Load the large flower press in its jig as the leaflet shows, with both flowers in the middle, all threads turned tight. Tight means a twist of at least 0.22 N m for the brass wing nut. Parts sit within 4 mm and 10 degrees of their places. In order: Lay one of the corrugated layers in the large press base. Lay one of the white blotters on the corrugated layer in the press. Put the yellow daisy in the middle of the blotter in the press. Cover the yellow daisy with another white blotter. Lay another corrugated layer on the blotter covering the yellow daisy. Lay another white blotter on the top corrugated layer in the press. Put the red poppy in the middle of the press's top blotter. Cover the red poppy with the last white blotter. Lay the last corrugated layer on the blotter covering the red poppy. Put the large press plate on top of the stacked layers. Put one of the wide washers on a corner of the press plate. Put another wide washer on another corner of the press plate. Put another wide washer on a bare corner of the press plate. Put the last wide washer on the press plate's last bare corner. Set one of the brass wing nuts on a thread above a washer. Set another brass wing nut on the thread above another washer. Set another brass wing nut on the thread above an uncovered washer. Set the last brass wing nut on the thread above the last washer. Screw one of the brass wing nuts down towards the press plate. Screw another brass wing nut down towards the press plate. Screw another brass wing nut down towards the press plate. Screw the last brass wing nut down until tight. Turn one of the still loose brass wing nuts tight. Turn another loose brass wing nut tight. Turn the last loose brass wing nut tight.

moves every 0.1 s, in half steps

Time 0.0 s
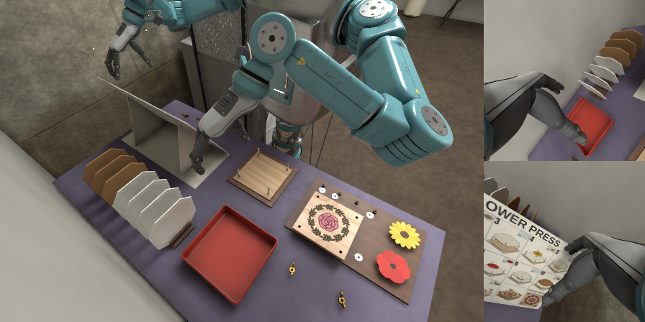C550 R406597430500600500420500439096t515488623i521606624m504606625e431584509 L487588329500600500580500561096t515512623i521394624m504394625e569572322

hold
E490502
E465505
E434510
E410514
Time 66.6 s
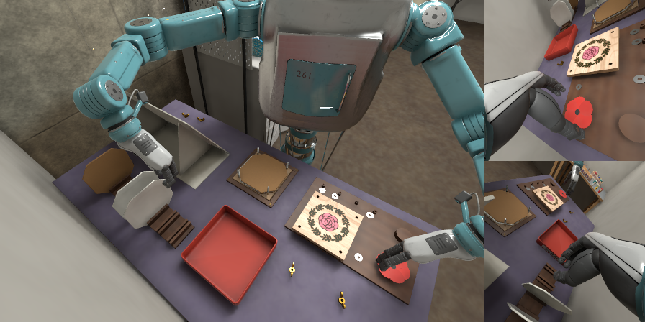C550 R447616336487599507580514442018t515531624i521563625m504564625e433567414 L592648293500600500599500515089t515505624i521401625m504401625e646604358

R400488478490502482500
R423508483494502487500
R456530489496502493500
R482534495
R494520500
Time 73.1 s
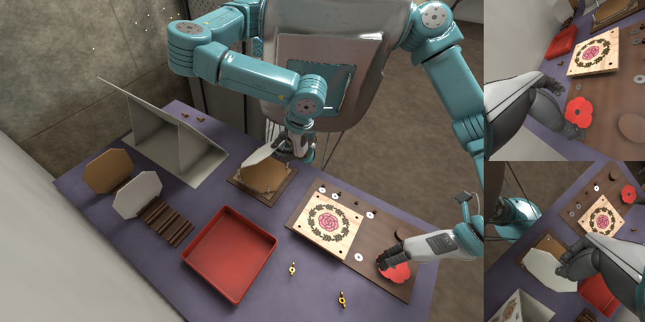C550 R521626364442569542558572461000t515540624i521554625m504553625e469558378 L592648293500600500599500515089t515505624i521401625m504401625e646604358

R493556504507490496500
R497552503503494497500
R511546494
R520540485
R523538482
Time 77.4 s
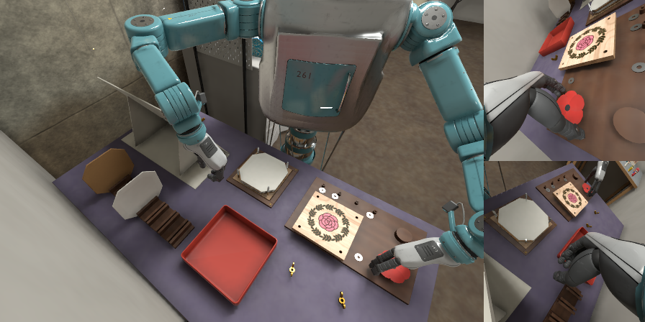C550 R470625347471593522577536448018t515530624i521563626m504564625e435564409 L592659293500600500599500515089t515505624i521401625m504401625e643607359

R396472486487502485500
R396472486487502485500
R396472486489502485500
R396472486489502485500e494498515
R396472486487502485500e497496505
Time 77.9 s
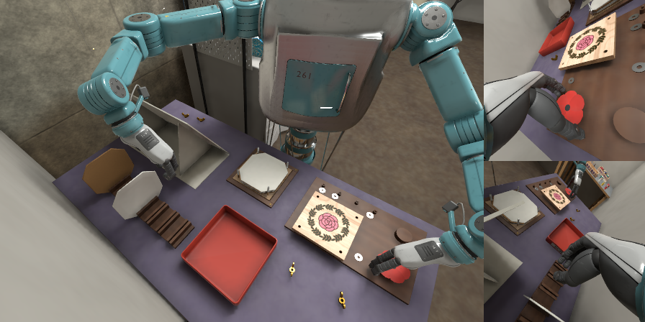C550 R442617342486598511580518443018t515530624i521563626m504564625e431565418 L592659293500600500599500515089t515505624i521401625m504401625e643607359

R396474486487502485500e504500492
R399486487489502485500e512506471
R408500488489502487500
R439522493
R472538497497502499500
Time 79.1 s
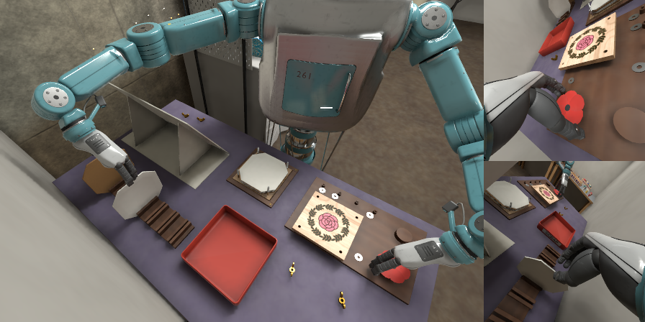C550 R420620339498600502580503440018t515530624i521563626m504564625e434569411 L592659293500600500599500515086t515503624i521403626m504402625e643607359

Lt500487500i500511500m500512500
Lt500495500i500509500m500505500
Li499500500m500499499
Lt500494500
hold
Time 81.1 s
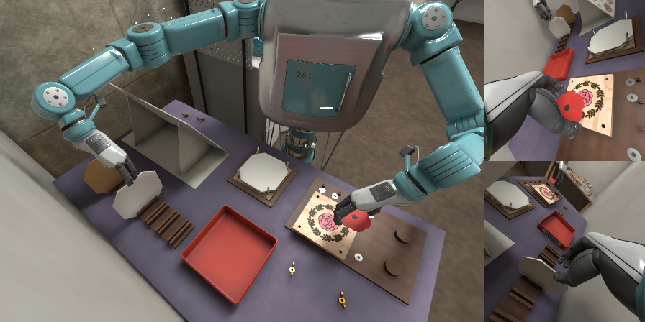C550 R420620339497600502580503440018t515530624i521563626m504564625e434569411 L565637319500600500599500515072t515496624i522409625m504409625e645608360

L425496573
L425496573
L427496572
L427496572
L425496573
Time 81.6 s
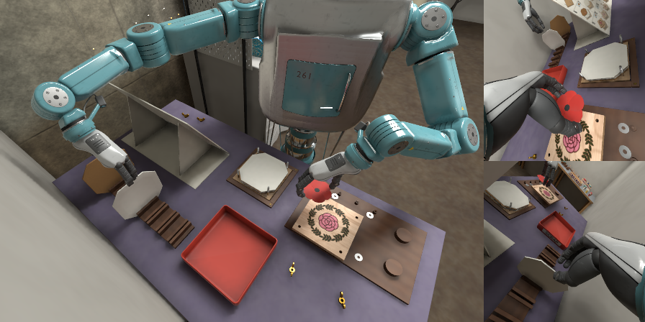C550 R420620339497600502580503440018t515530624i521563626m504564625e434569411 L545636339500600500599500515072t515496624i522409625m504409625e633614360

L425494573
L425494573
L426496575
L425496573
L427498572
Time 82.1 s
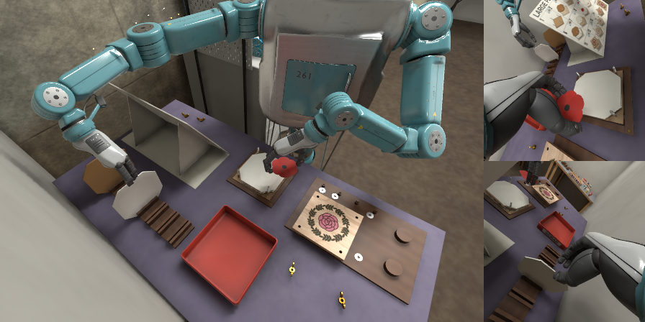C550 R420620339497600502580503440018t515530624i521563626m504564625e434569411 L525635359500600500599500515072t515496624i522409625m504409625e614617361

L435516564
L446536554t501495501i499503501
L467546534
L488546514
L499530503
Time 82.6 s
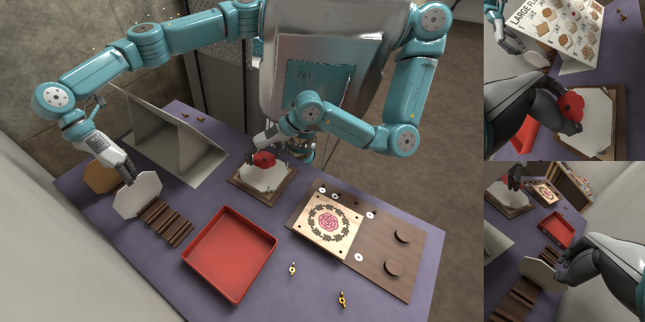C550 R420620339497600502580503440018t515530624i521563626m504564625e434569411 L513643371500600500599500515072t516496625i521408626m504409625e604621367

hold
L499500498t499497500i500502500
Lt499498500
Lt499500499i500498499m500502500
Li500502499m500505500
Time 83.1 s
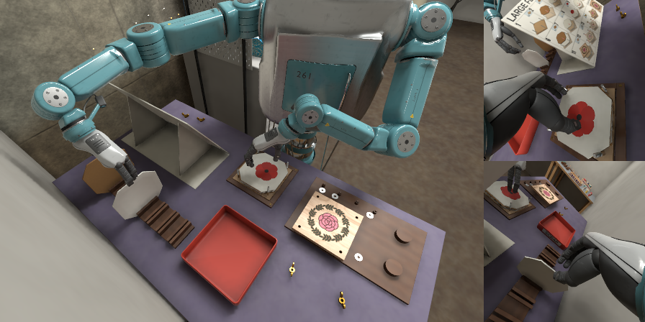C550 R420620339497600502580503440018t515530624i521563626m504564625e434569411 L513645371500600500599500515064t515491624i521411626m504412625e604622367

Li500503500
Lt500499500i501500500m500500501
Lt500495500i500502500m500501500
Li500504500m500505500
L500502500499500504500t500491500i500510500m500511500
L497506499498500507500t500489500i500512500m500512500
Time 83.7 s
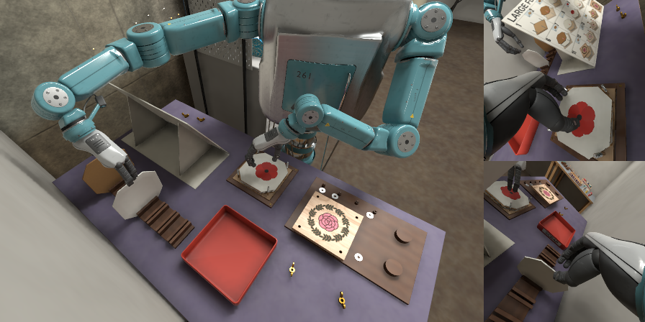C550 R420620339497600502580503440018t515530624i521563626m504564625e434569411 L513645371500600500599500515055t515487624i521416625m504417625e605622368

L497508499499500509500t500489500i500512500m500512500
L497508499499500509500t500491500i500512500m500512500
L497508499498500513500t500491500i500512500m500511500
L497510497499500515500t500492500i500506500m500505500
L497512497499500515500t500498500i500506500m500504500
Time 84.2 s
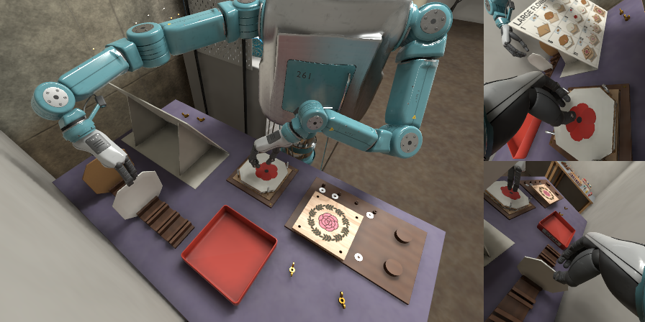C550 R420620339498600502580503440018t515530624i521563626m504564625e434569411 L512647370490599498598510515021t515472624i521435626m504436625e610625370

L495510497498500513500t500497500i500503500
L495510497498500513500t500497499i500504499m500503499
L497510497497500511500t500501500i500501500m500501500
L499508498499500509500t500499500i500502500m500501500
L497506499498500507500t500493498i500505498m500502499
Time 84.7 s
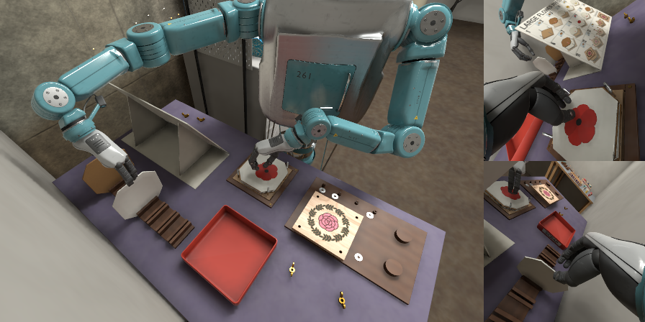C550 R420620339497600502580503440018t515530624i521563626m504564625e434569411 L511650369478597497596523514015t515469624i521439625m504439625e614628373

L497504499500500506500t500501500i500499500m500499500
L498508501499500504500t500501500m500499500
L500516500t500503501
L500520500
L500518500
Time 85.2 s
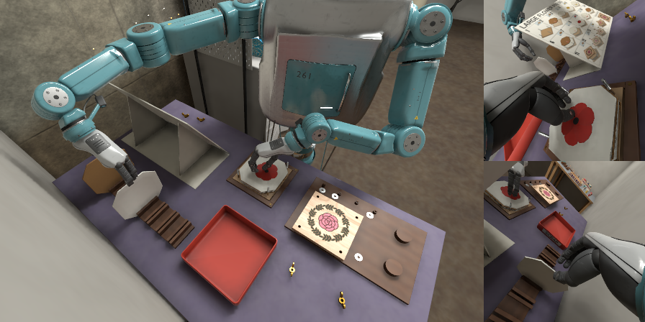C550 R420620339497600502580503440018t515530624i521563626m504564625e434569411 L510653369474597496596526514014t515468624i521439625m504439625e616629375

L500512500
hold
hold
L496502501
L492502501
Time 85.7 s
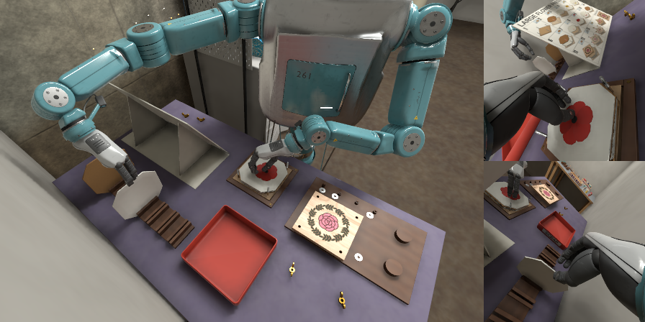C550 R420620339497600502580503440018t515530624i521563626m504564625e434569411 L510654369474597496596526514014t515468624i521439625m504439625e616629375

L490500501
L490500501t499500501
L490500501
hold
L496502501
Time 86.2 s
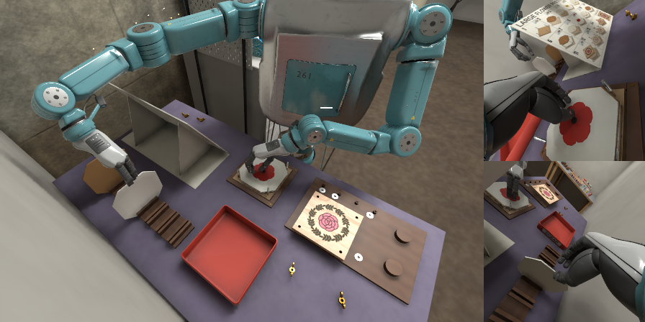C550 R420620339497600502580503440018t515530624i521563626m504564625e434569411 L507654369475597496596526514013t515467625i521439625m504439625e613629375

L498498501t500501500
L500486500
L500476500
L500474500
L500478500
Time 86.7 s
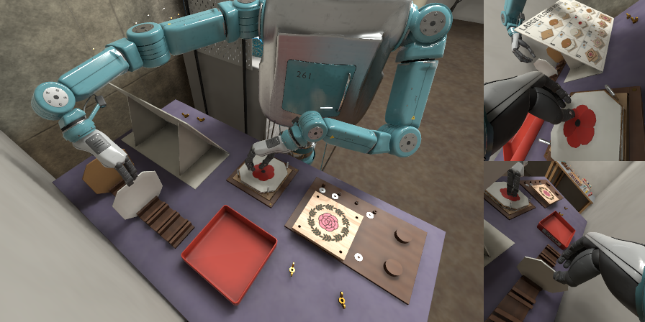C550 R420620339497600502580503440018t515530624i521563626m504564625e434569411 L507650370475597496596526514014t515468625i521439625m504439625e613629374

hold
hold
hold
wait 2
R500518500 L500474500t501504500i500496500m500496500
R500536500 L501446497502498499500t501505500i500495500m500495500
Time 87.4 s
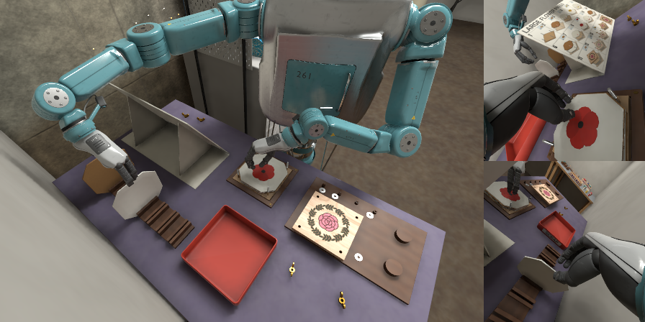C550 R420620339497600502580503440018t515530624i521563626m504564625e434570411 L507648370475597496596526514014t515468625i521438625m504439625e612628373

R499544498 L511440488508490499500
R499538498 L524450475514478498500
R500522500 L532470469519470494500
L534486468521468493500
L536496467520468496500
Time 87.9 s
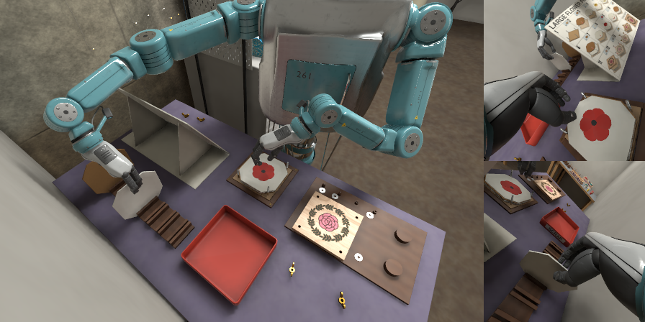C550 R420629339498600502580503440018t515530624i521563626m504564625e435573410 L513636365477597503592521533024t515473625i521434625m504434625e612626371

R500500500 L535500465520468496500
L535500465519468494500
L533498466519468494500e511498496
L535500465519468494500e519488481
L535500465522468495500e520484479
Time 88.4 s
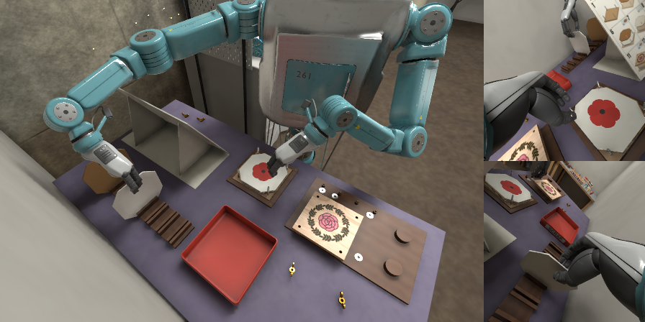C550 R420629339498600502580503440018t515530624i521563626m504564625e435573410 L523636355479597516576506564024t515473625i521434625m504434625e616626370

L535498465522468495500
L536498467519468494500
L536500467519468494500
L536500467520468496500
L536500467520468496500
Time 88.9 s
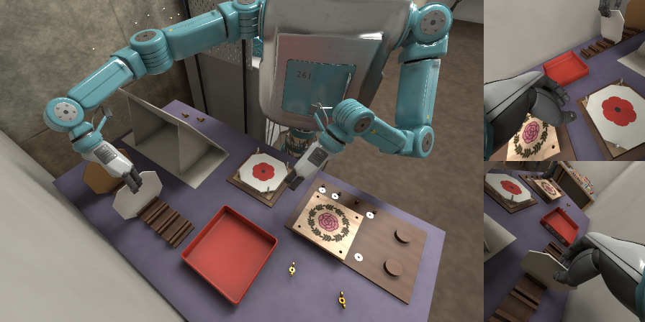C550 R420629339497600502580503440018t515530624i521563626m504564625e435573410 L533635346477593528554489584024t515473625i521434625m504434625e618625369

L536500467521468493500
L535500465521468493500
L535498465519470494500
L536500467519470494500
L536500467520468496500
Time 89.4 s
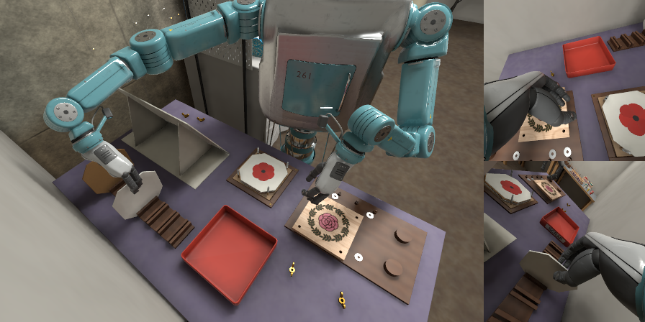C550 R420629339497600502580503440018t515530624i521563626m504564625e435573410 L541635338473589537529472591024t515473625i521434625m504434625e619624368

L536500467520468496500
L536498467519468494500e511484484
L536498467519468494500e524472471
L537500467519468494500e534468468
L537500467522468495500e534466470
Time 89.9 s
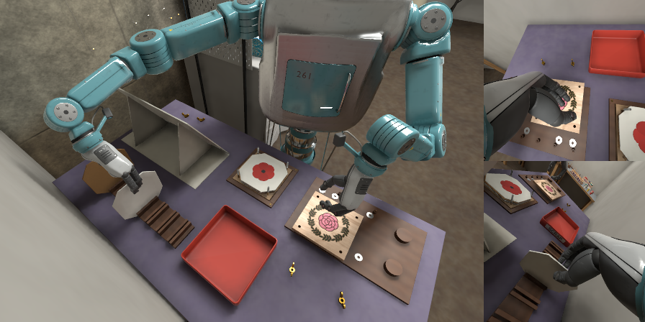C550 R420629339497600502580503440018t515530624i521563626m504564625e435573410 L552635329464582544497452588024t515473625i521434625m504434625e624619363

L536500467522468495500e533464472
L536500469519468494500e531462473
L538498469519468494500e532462475
L538498469520468496500e530460477
L536500467520468496500e527458479
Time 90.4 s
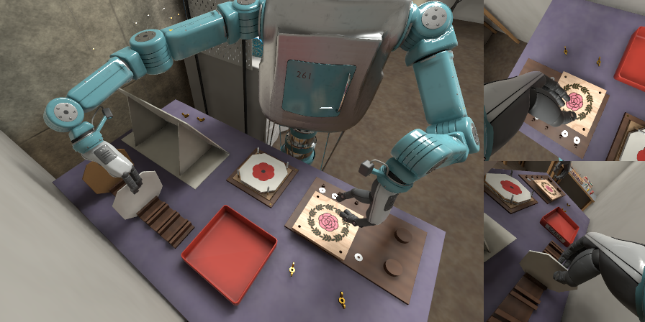C550 R420629339497600502580503440018t515530624i521563626m504564625e435573410 L561634321454575546470437572024t515473625i521434625m504434625e632609356

L536500467520468496500e525458479
L536500469520468496500e522462482
L538504469521468493500e517468486
L536510469519470494500e511472488
L527524479513478496500e507488496
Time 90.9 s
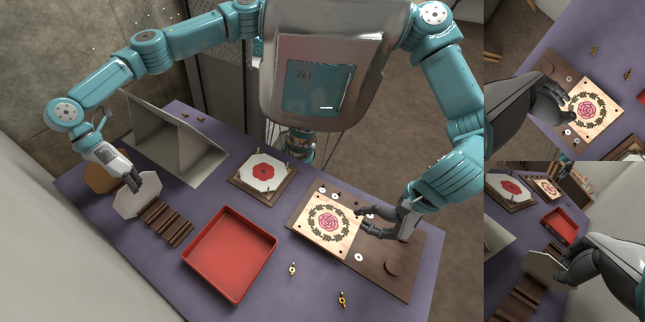C550 R420629339497600502580503440018t515530624i521563626m504564625e435573410 L570635313444570545450429549024t515473625i521434625m504434625e637599351

L515536487508486498500e503504503
L506528494504494499500
hold
L500502500
hold
hold
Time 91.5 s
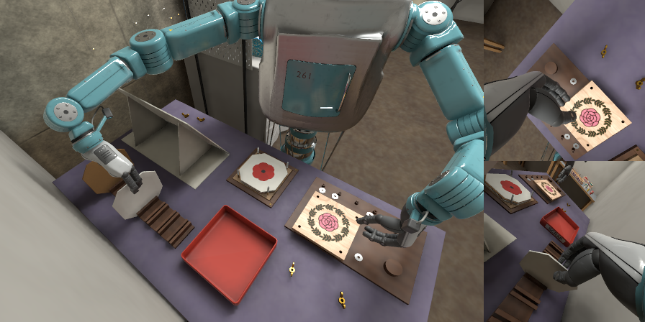C550 R420629339497600502580503440018t515530624i521563626m504564625e435573410 L573640310441568544445427541024t515473625i521434625m504434625e637600352

hold
Rt500505500i500494500m500495500
hold
Rt500505500i500494500m500494500
Rt500505500i500494500m500494500
Rt500505500i500494500m500494500
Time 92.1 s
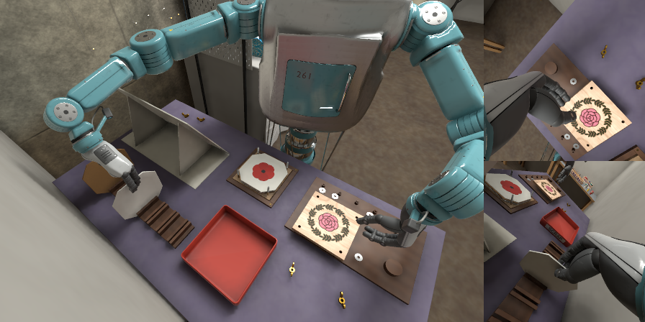C550 R420629339497600502580503440004t515537625i521555626m504556626e435573410 L573640310442568544445427541024t515473625i521434625m504434625e637600352

Rt500505500i500494500m500494500
Rt500505500
Rt501504498i500496498m500499499
Rt501508497i499495498m501499498
Rt501510496m501499498
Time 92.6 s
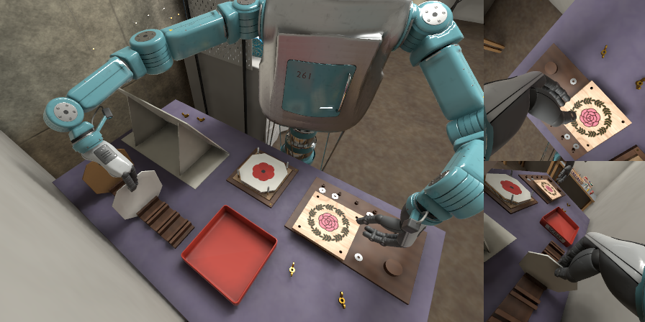C550 R420629339497600502580503440000t515537625i521550626m504552625e435573410 L573640310442568544445427541024t515473625i521434625m504434625e637600352

Rm500498499
Rt501509497m500499500
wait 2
R504474501501498502500
R515448501500496506500
R545436502501488515500
R575440505504482524500
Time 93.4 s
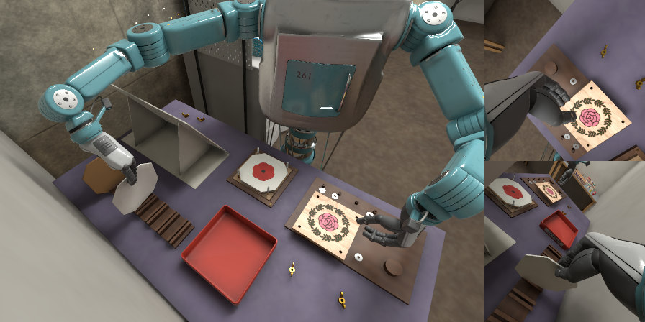C550 R422622339494600502581506442000t514537625i521550625m504553625e433569414 L573640310442568544445427541024t515473625i521434625m504434625e637600352

R593442507505478528500e489458523
R597444508506478530500i500499499m500498499
R601452513507482529500
R608460515509486527500
R612472520510492524500
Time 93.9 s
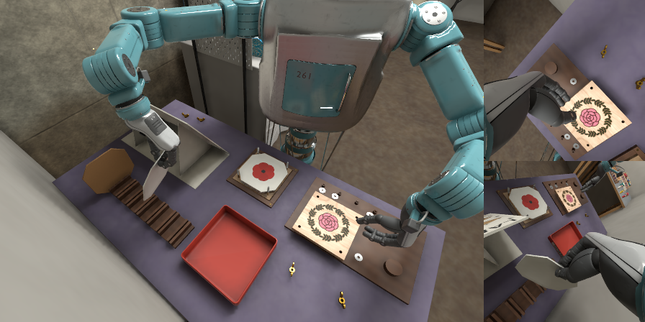C550 R450606342465593504585534459000t514537625i521550625m504553625e432560416 L573640310442568544445427541024t515473625i521434625m504434625e637600352

R611486525513498521500e519476467
R610500527514506517500e524478458
R609510530513512513500e529478455
R607516532514514512500
R607518532514514512500
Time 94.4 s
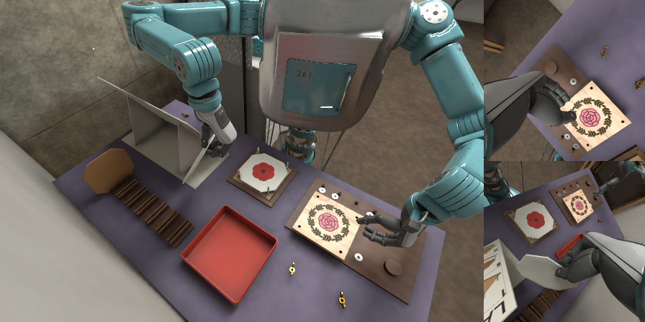C550 R476606349451586516577551460000t514537625i521550625m504553625e439554404 L573640310441568544445427541024t515473625i521434625m504434625e637599352

R609520532514514512500
R607518532514516512500 L500500500
R607518532513516513500e571490433
R605518531513516513500e579492434
R600526528512514511500e581502440
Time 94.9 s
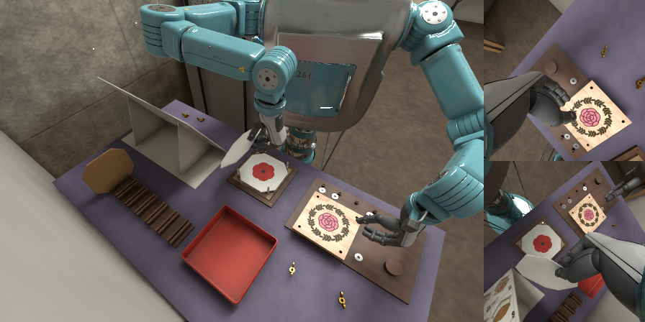C550 R507611360444575535562566458000t514537625i521550625m504553625e457552386 L573640310442568544445427541024t515473625i521434625m504434625e637600352

R591538527511512509500e576508450
R561548518508508506500e556518465
R528550510503504503500t503510497i500500499e527528481
R507534502e504520494
R500514500
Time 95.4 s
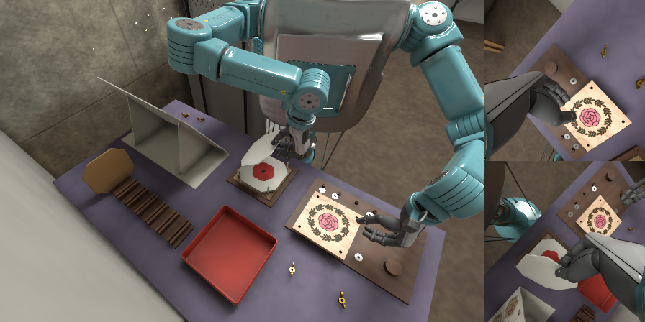C550 R521621364442569543555572459000t514537625i521550625m504553625e469556378 L573640310442568544445427541024t515473625i521434625m504434625e637600352

hold
hold
hold
hold
hold
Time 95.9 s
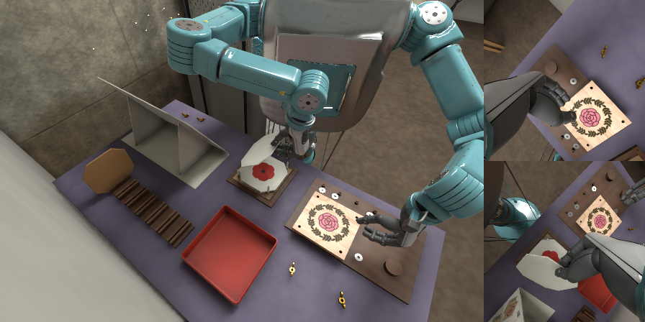C550 R521622364442570543556572458000t515537625i521550625m504553625e469556378 L573640310442568544445427541024t515473625i521434625m504434625e637600352

R500526500495506504500
R501554497492510507500
R501564497492510507500m500497498
R503560497493506504500
R509550495494504502500
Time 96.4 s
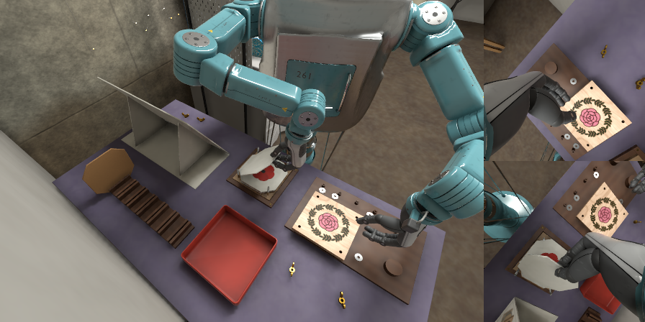C550 R521634363442569543550572451000t515537625i521550625m504552624e471562377 L573640310442568544445427541024t515473625i521434625m504434625e637600352

R514538491
R515532489500500500500
R513530489
R508532493
R503534497e511514496
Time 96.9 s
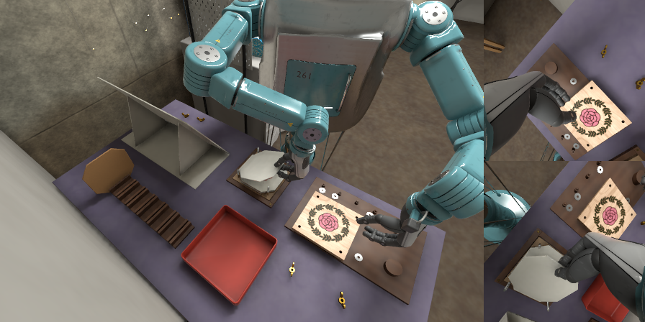C550 R525644361442569543549572450000t515537625i521551626m504553625e476568375 L573640310442568544445427541024t515473625i521434625m504434625e637600352

R502534499
R502532499
R502534499
R503534497i500496498m500497499
R503524497
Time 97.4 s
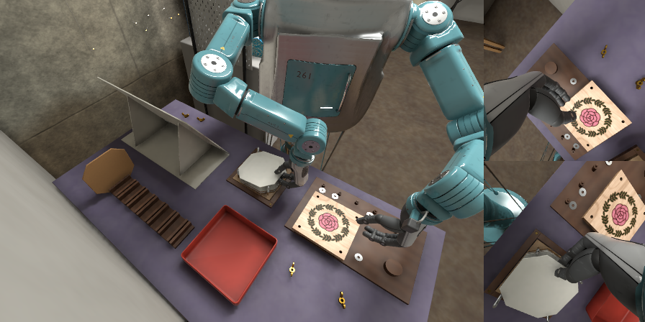C550 R526653360442569543549572450002t515536625i521554627m504553625e479573374 L573640310442568544445427541024t515473625i521434625m504434625e637600352

hold
R498502501
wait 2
Rt501505499i500497499m500499499
Rt499500500i500501500m500499500
Rt500499500m500501500
Rt500499500i500502501m500502500
Rt501498500i500503501m500503500
Rt501498500i500504501m500503500
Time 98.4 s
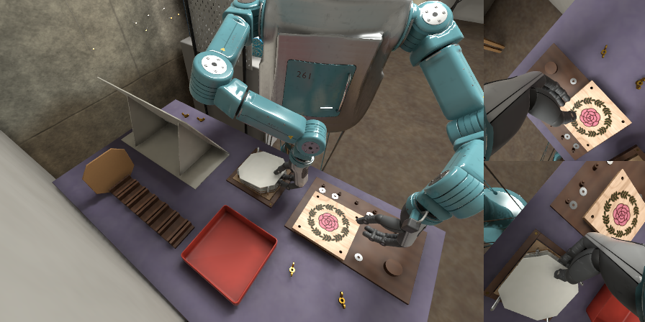C550 R526653360442569542549572450007t514533625i521555627m504555626e479574374 L573640310441568544445427541024t515473625i521434625m504434625e637600352

Rt501493499i500511499m500508499
Rt500495500i500510499m500507500
Rt500498499
Rt500502500i500504499
hold
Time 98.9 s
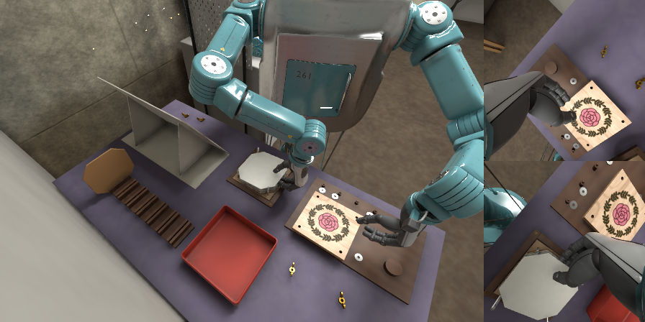C550 R526653360442569542549571450019t515529624i521563625m504563625e478574374 L573640310442568544445427541024t515473625i521434625m504434625e637600352

hold
R505500496
R514500491
R520494485
R520480485
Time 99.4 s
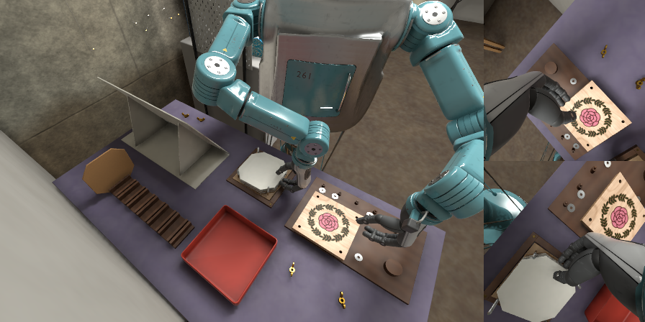C550 R528653359442569542549572450019t515530625i521565625m504563626e481574373 L573640310442568544445427541024t515473625i521434625m504434625e637600352

R508456487i500499501
R490430489499500496500
R459426490498498492500i500498500e446450516
R425444491496496489500e416456532
R402460490496496487500
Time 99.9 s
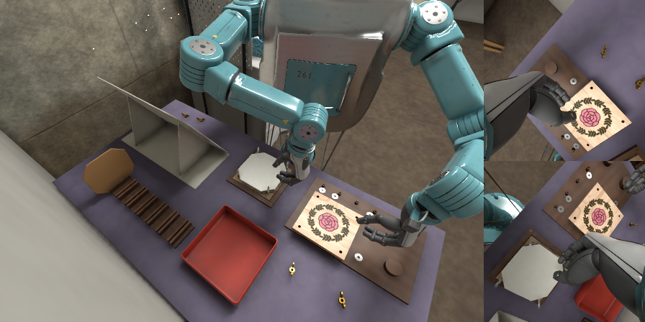C550 R521638355445573540554568449018t515530625i521563626m504563626e471565376 L573640310441568544445427541024t515473625i521434625m504434625e637600352

R393466489495496485500
R395466488495496485500
R396466490495496485500
R395468488493498485500
R395468488493498485500e433490572
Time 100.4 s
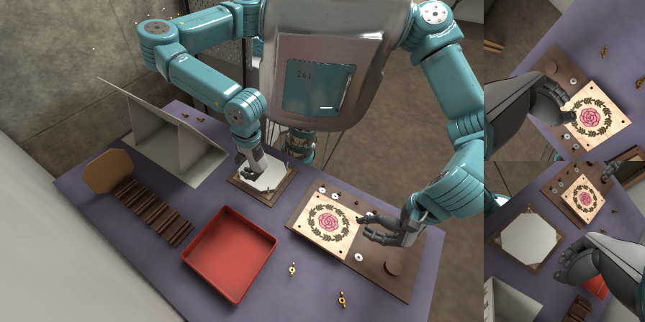C550 R493629352455583534564556448018t515530625i521563625m504563626e446562394 L573640310441568544445427541024t515473625i521434625m504434625e637600352

R394468493496496487500e445490569
R395470494494496487500e454496566
R394472497492496488500
R393472501490496489500
R392476506488496489500
